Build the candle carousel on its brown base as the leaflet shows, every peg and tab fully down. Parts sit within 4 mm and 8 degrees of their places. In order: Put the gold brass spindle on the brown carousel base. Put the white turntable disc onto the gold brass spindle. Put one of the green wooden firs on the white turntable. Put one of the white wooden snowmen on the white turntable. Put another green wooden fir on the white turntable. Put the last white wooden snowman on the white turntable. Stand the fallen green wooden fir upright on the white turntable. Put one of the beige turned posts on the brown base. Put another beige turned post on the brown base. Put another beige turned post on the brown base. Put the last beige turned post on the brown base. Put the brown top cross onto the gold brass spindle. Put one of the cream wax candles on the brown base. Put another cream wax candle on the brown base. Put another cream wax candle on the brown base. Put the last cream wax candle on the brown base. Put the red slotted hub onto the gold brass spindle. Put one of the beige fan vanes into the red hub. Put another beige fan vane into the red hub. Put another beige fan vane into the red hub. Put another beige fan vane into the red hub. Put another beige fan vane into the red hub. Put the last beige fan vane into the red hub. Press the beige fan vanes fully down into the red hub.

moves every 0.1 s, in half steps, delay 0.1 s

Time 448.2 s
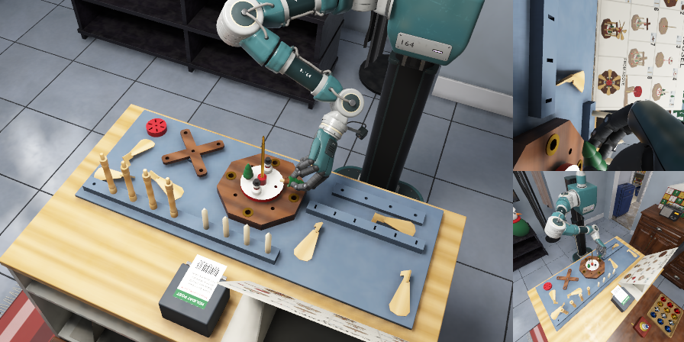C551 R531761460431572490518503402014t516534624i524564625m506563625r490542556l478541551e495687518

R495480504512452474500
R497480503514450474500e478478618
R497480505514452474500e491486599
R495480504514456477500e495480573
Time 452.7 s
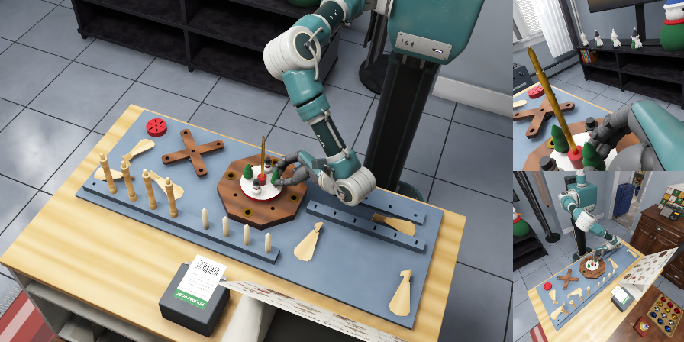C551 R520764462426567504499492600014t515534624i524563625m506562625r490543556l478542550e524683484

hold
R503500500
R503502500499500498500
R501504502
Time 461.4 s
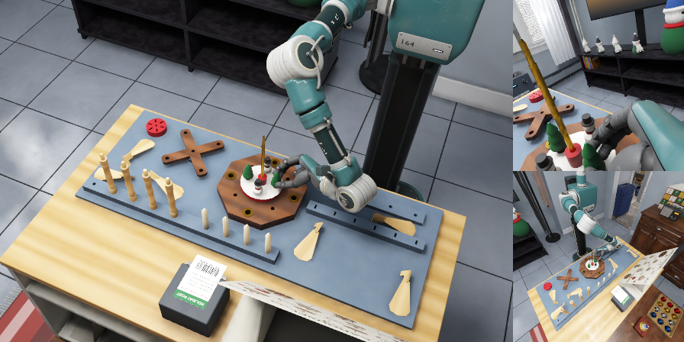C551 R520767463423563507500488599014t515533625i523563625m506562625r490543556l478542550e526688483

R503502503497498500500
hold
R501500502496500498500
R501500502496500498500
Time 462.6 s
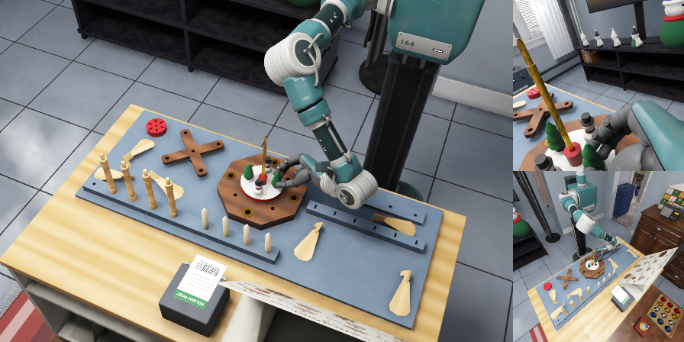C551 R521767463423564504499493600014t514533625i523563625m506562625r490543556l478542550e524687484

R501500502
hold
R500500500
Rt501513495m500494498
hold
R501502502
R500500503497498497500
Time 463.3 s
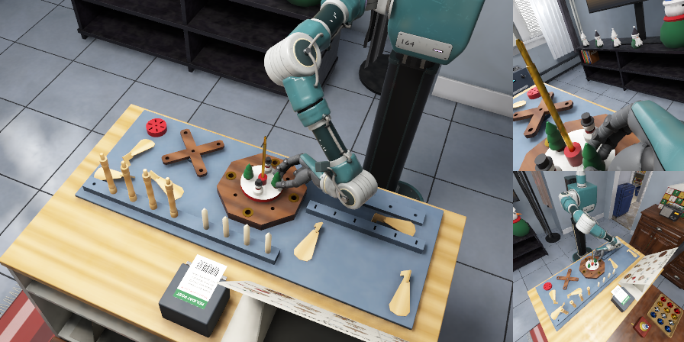C551 R521767463423564504499493600014t514534624i523563625m506562625r490543556l478542550e524687484

R495494504494498490500
R493490504492500485500
R495488504
R498488504497500497500
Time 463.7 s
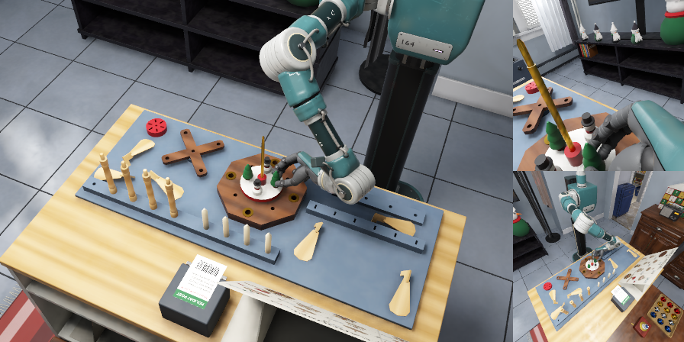C551 R520766463428569502498496600014t514534624i523563625m506562625r490543556l478542550e521685486

R500490506
R500492506
R498496504
hold
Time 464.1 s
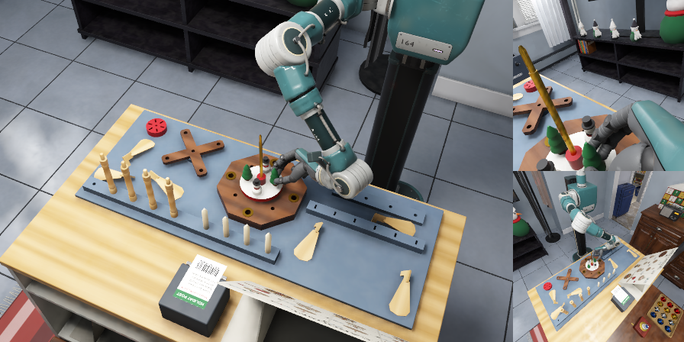C551 R519764464429570501498497600014t514534624i523563625m506562625r490543556l478542550e519683488

R501500502
hold
hold
hold
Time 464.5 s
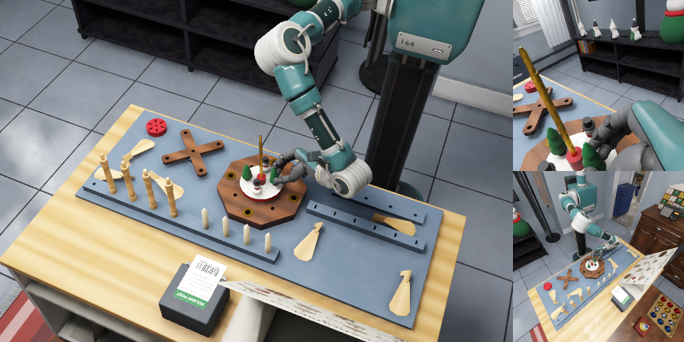C551 R519764464429570501498497600014t514534624i523563625m506562625r490543556l478542550e519683488

R500498503
R497496505
hold
R500500503
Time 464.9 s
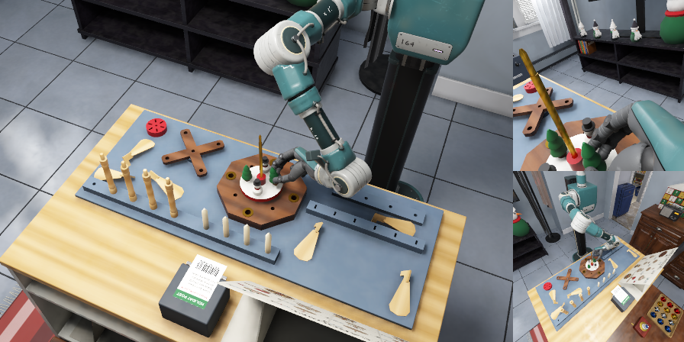C551 R518764465429570501498497600014t514534624i523563625m506562625r490543556l478542550e519683488

R503502503t501511497i500494498m500495498
R503504503t501508498i500495499m500496499
hold
R501502502
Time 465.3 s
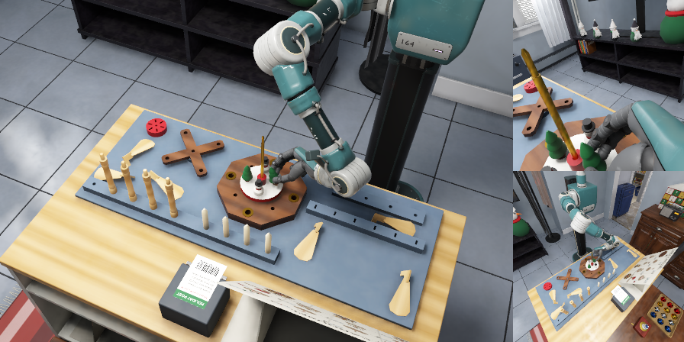C551 R518764465429570501498497600015t514533624i523563625m506562625r490543556l478542550e518683488

R503504500t501509498
R503504500
hold
R501502502
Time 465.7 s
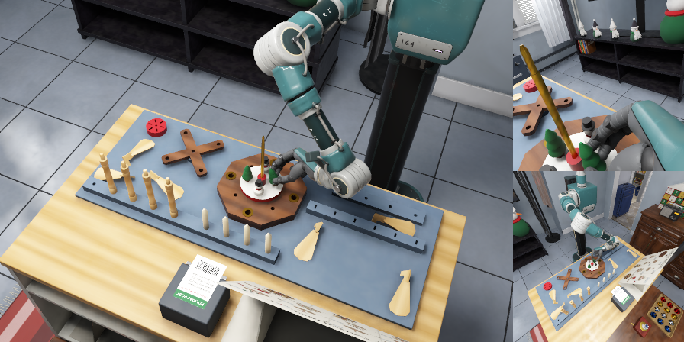C551 R518765465429570501498497600015t515533624i523563626m506562625r490543556l478542550e519684488

R501504502
R501504502
R501498502t502510497i499494498
Rt502509498i499495498m500498499
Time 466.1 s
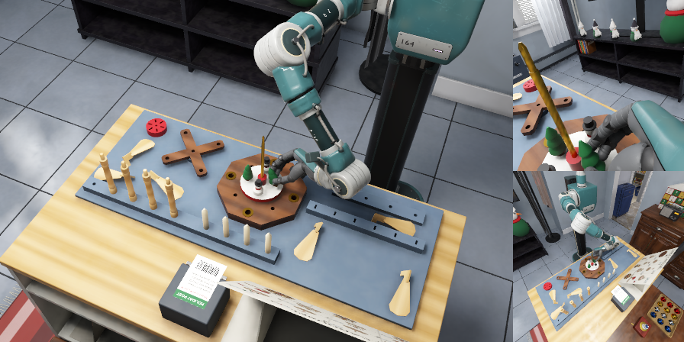C551 R518765465429570501498497600014t514534624i524563626m506561625r490543556l478542550e519684488

hold
hold
Ri499494498
hold
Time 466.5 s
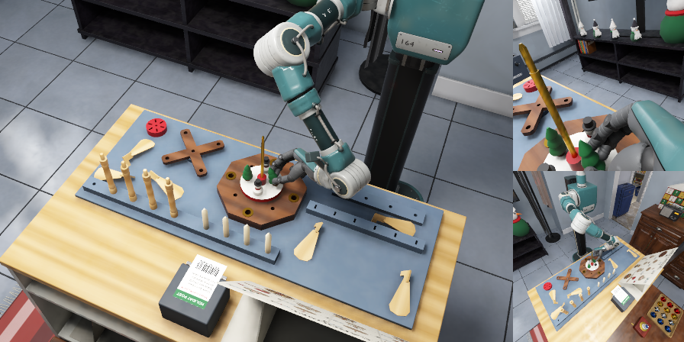C551 R518765465429570501498497600014t515534624i523564625m506561625r490543556l478542550e519684488

R503498500501500502500
R504498499505500506500
R507500496509500511500
R509500495511500512500
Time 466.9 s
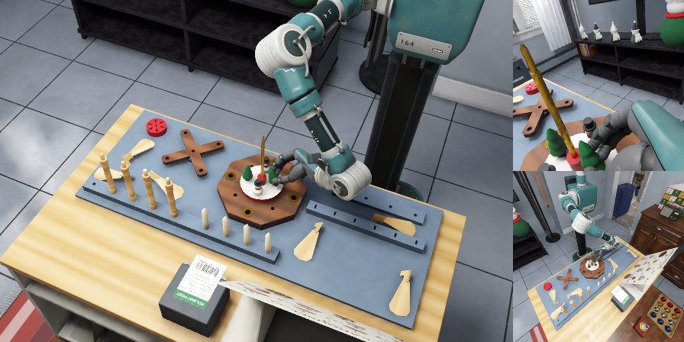C551 R518765465427568502498495600014t515534624i523564625m506561625r490543556l478542550e519684487

R510500496511500512500
R509502498509500511500
R509502498507500508500
R506502498504500505500
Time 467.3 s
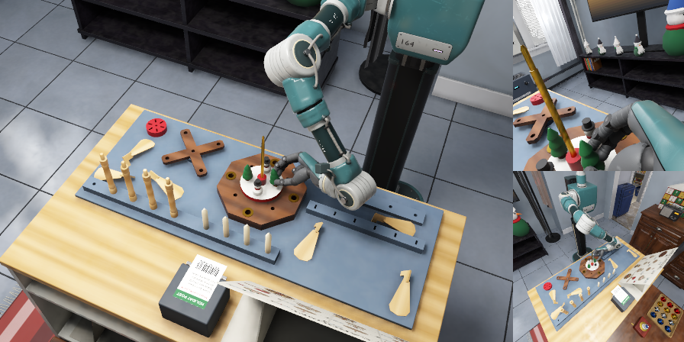C551 R520765464422562507499487599014t515534624i523564625m506561624r490543556l478542550e524688484

R506502500
R506504500
R506504500
R504504499
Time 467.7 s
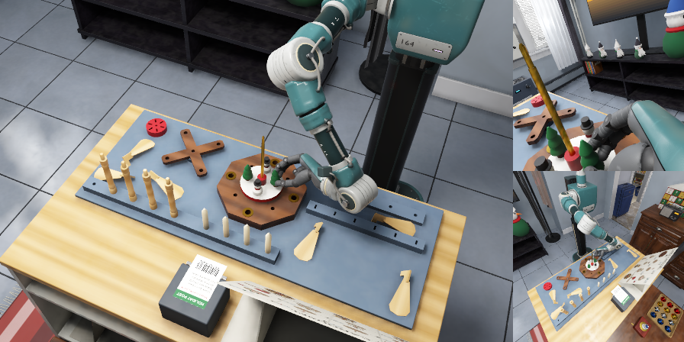C551 R520766464421561508499486599013t515534624i523564625m506561624r490543556l478542550e526689483

R504504499
R503504500
R503506500
R503506500t502510496i499493498m500498499
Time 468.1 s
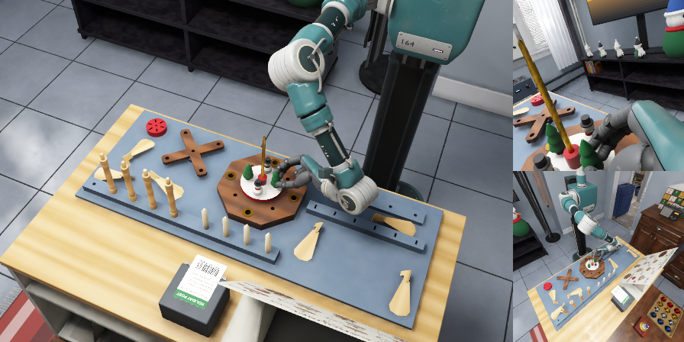C551 R521767463421561508499486599013t515534624i523564625m506561624r490543556l478542550e526690482

R501506502t502512496i499492498m500497499
R501498502m500496499
hold
Ri499491497
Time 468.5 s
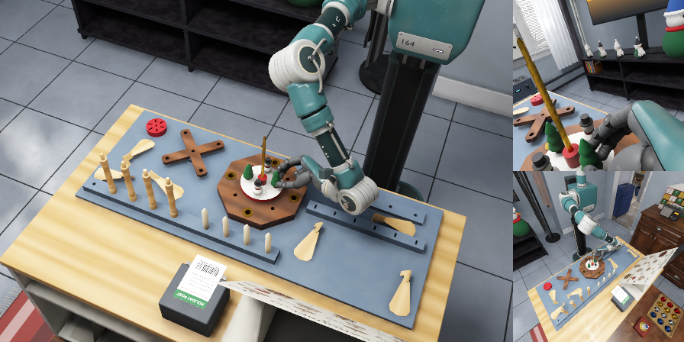C551 R521767463421561508499486599013t516535624i524564625m506561625r490543556l478542550e527691482

hold
hold
hold
R501500502t501508498i499494499m500498499
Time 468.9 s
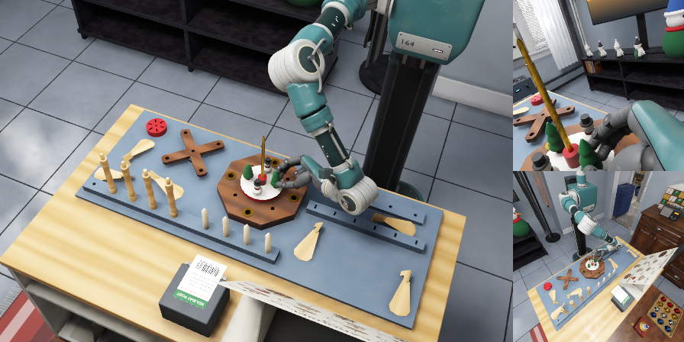C551 R521767463421561508499486599013t516535624i524564625m507561625r490543556l478542550e527690482

Rt500502500i500499500m500499500
Rt500499500i500501500m500501500
Rt500499500i500501500m500502500
Rt500498500i500502500m500503500
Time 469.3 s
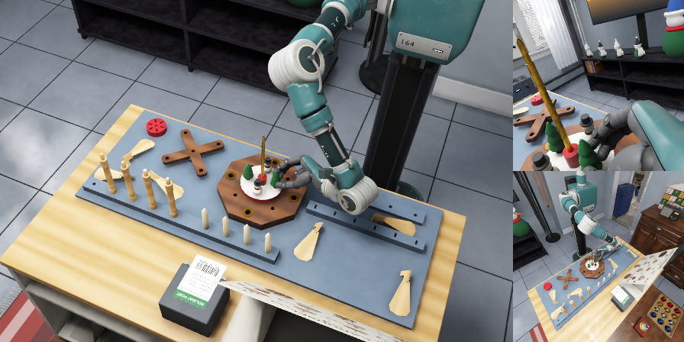C551 R521767463421561508499486599015t515533624i524565625m507561625r490543556l478542550e526690482

Rt500498500i500502500m500503500
Rt500491500i500507500m500507500r500499502l500499501
Rt500489500m500507501r500496504l501498505
Rt500492500i500504500r500499505l500499504
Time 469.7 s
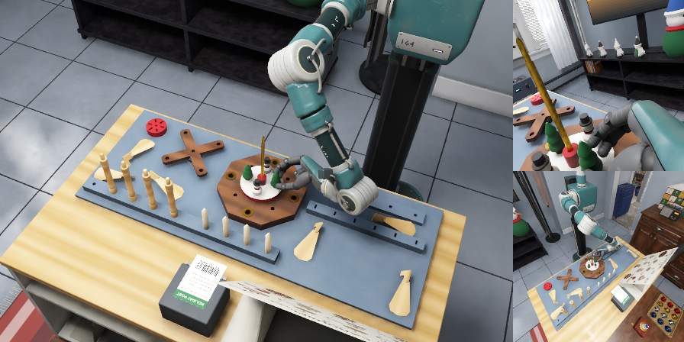C551 R521767463421561508499486599026t515528624i524570626m507567625r490543557l478541551e526690483

Ri499500500m500503500r500499503l501498504
Ri500499500r500501505l501499504
Ri500499500l501499504
Rl500500504
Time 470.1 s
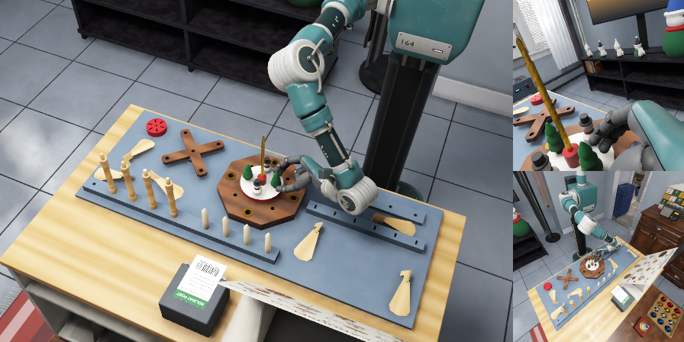C551 R521767463421561508499486599034t515522624i524571626m507571625r490541563l479539557e526690483

Rr500500502l500500502
hold
Rr500499501
Rr500499501
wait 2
R506492500
R514474501
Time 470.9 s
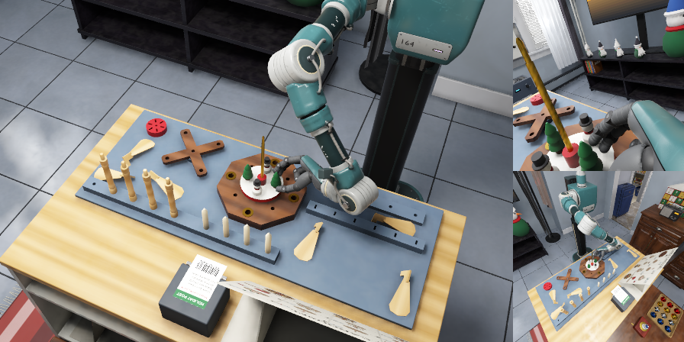C551 R521767463421561508499486599034t515522624i524571626m507571625r490540566l479539560e526690482

R524456500
R528448499
R525444502499508498500
R518438511496524495500
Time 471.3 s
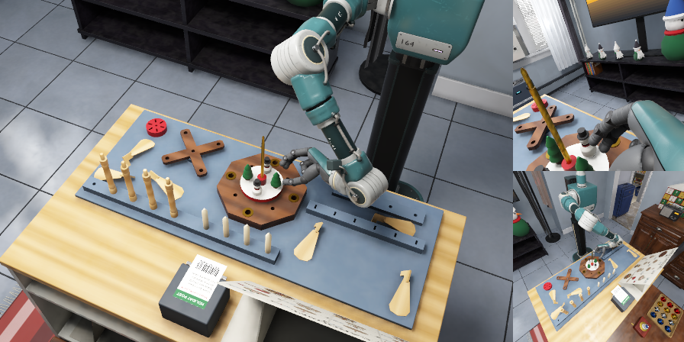C551 R525758463421561508499486599034t515522624i524571626m507571625r490540566l479539560e528684481

R508428522493540492500
R499416530491554489500
R495408537490564485500
R495404539490568485500
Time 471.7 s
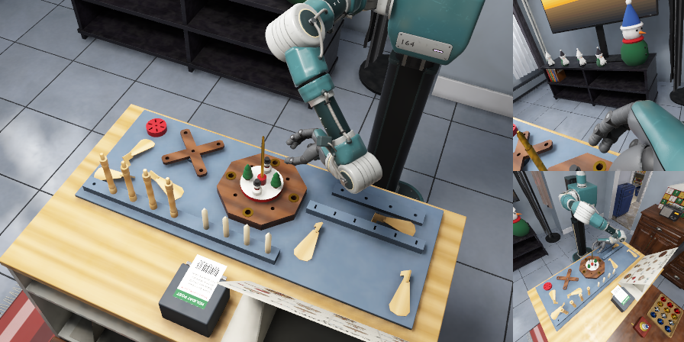C551 R527743468431567528529490595034t515522624i524571626m507571625r490540566l479539560e525671485

R492406539488570486500
R483414536489570488500
R470426532488570489500
R454442527486568491500
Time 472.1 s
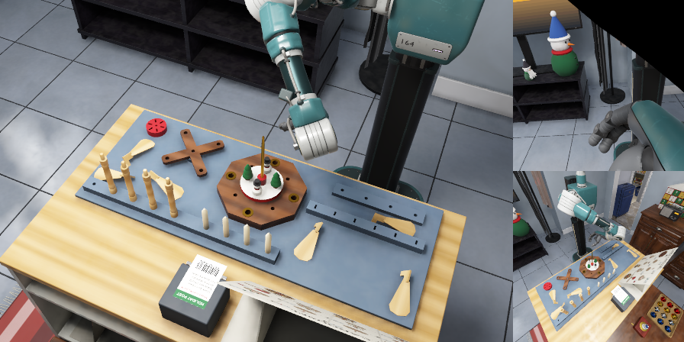C551 R525724476458575551570492571034t515522624i524571626m507571625r490540566l479539560e514657499

R438456523485568492500
R422470518483568496500
R410482512483568499500e447536576
R402492509483566499500e450554570
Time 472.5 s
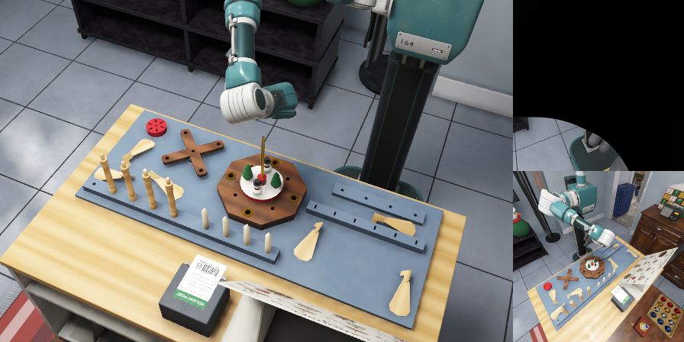C551 R511716480489583555596494529034t515522624i524571626m507571625r490540566l479539560e502656517

R396498509484566500500e458562561
R395500507484566503500
R397498507484568506500
R399498506484566509500
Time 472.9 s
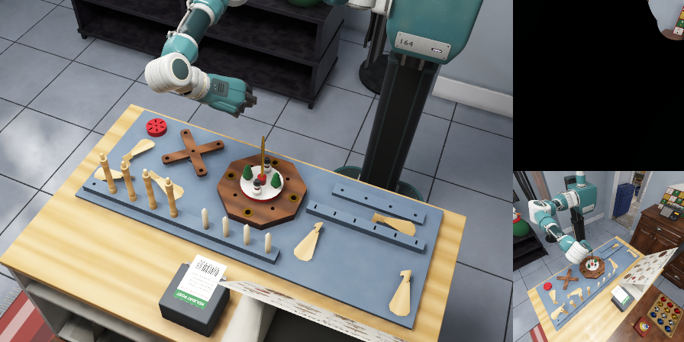C551 R489716480514588545598495480034t515522624i524571626m507571625r490540566l479539560e493666531

R399498509485566510500
R397498507486566512500
R399498506489566515500
R402500503490566516500
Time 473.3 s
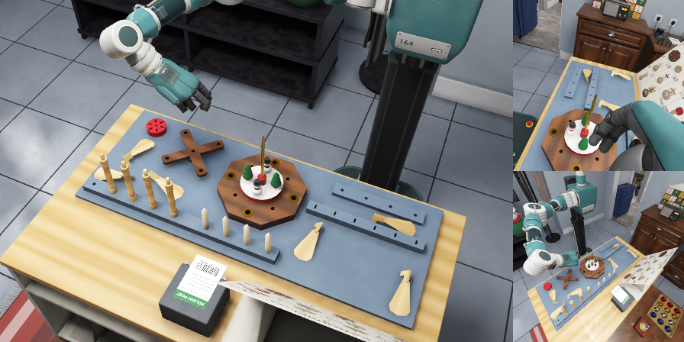C551 R467715481526593526577496436034t515522624i524571626m507571625r490540566l479539560e490670538

R403502502490566516500
R407508497492566518500
R411514490493566519500e495522512
R415524482496568520500e495520510
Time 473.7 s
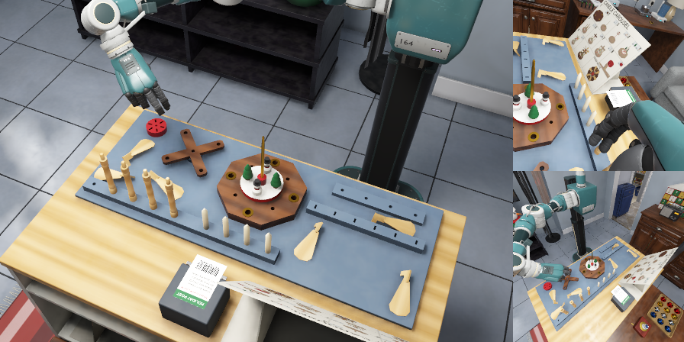C551 R445717480524597508538498408034t515522624i524571626m507571625r490540566l479539560e489673541

R418532473499568520500
R425540462503566521500
R428544454504566520500
R430548450504566520500
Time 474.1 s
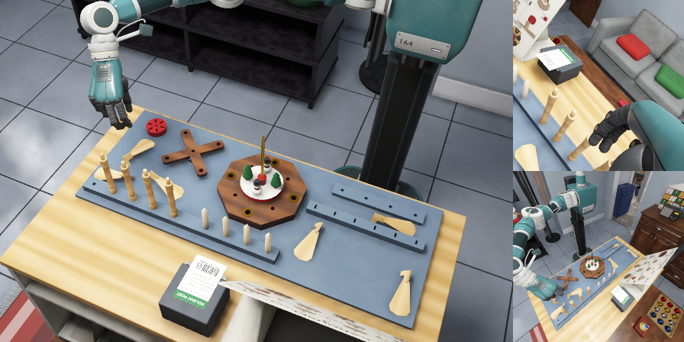C551 R427724474514599500490501401034t515522624i524571626m507571625r490540566l479539560e489676543

R434548452504564520500
R446542457503554519500
R463530466503540516500
R484514479502522509500
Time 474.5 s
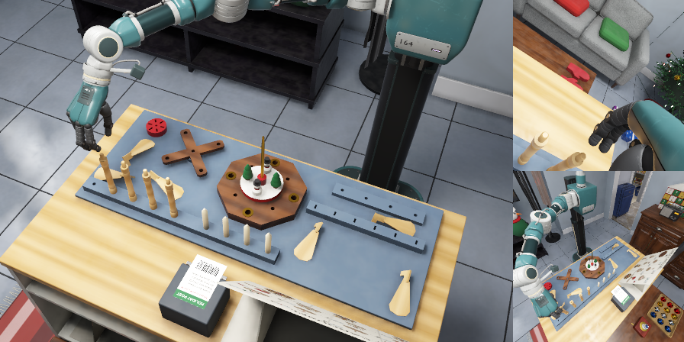C551 R412734466503600499449501414034t515522624i524571626m507571625r490540566l479539560e490679533

hold
hold
hold
hold
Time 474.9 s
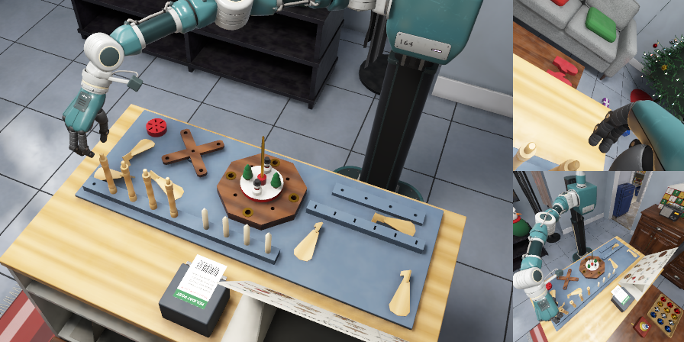C551 R410735464501600500444500417034t515522624i524571626m507571625r490540566l479539560e492681528

R516518500501500504500t500501500i500499500m500499500
R523536499
R521546500
R516544497e501518492
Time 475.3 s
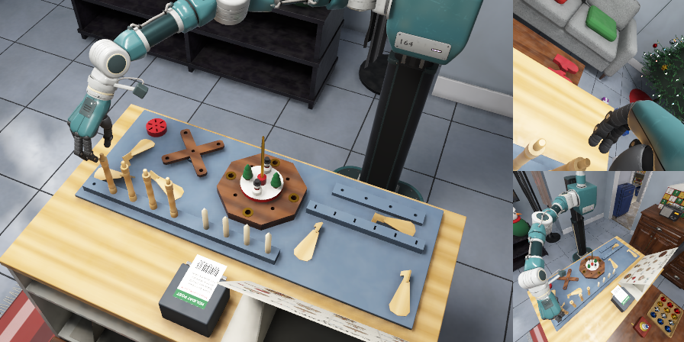C551 R412741463499600500444500417033t515523624i524570626m507571625r490540566l479539560e490681533

R513530497
hold
hold
hold
